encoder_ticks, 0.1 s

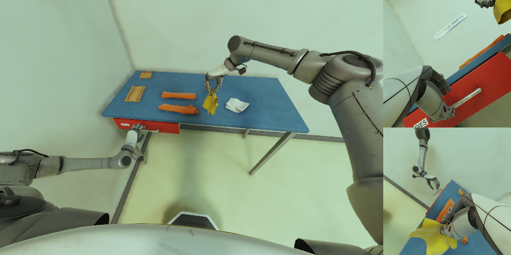R joints 86 38 -76 69 122 -61 -50, 734 -37 325, 0 2 -100, -1 100 2, 0, tips 17 41 135, 25 54 136, 6 54 136, -12 52 131. L joints 27 63 -84 85 -72 -62 154, 604 379 80, 78 -1 -62, -62 -1 -78, 35, tips 14 -25 134, 25 -77 135, 7 -76 136, -12 -77 132. Torso joints 793. Base. Head 6 50. Camera 133 10 739, 64 7 -77, 11 -99 0
3032,2476,1187,2835,3433,1354,1480,0,17,41,135,25,54,136,6,54,136,-12,52,131,2359,2769,1093,3010,1233,1344,3798,35,14,-25,134,25,-77,135,7,-76,136,-12,-77,132,793,0,0,2048,2117,2618

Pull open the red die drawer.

3032,2476,1187,2835,3433,1354,1480,0,19,61,128,23,43,131,6,47,133,-12,51,131,2359,2769,1093,3010,1233,1344,3798,35,14,-25,134,25,-76,135,7,-76,135,-12,-77,132,793,0,0,2048,2118,2618
